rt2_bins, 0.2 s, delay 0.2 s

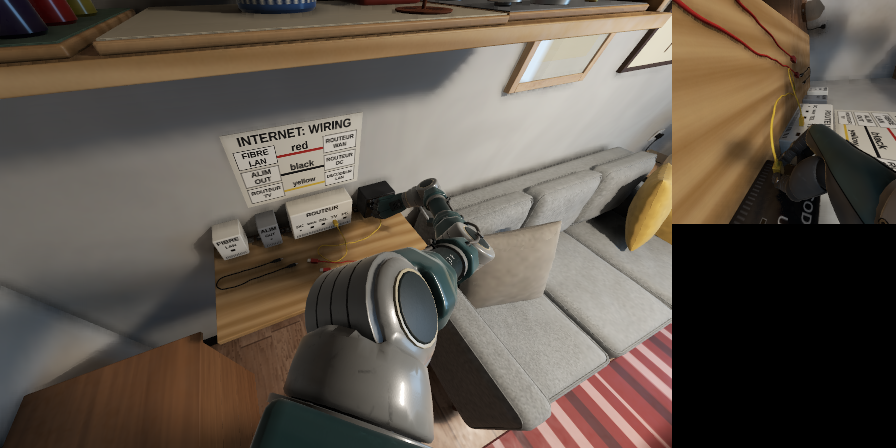R 76 -733 53, 48 -50 -72, 70 72 -3, 2, tips 16 35 125, 15 59 127, 7 45 63, -10 43 55, -22 42 51. Base. Head -75 48. Camera 68 -83 690, 17 -64 -74, -97 -26 0

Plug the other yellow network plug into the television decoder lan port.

0 128 128 128 128 128 128 255 129 132 126 129 124 125 128 128 128 128 128 128 128 128 128 128 128 128 128 128
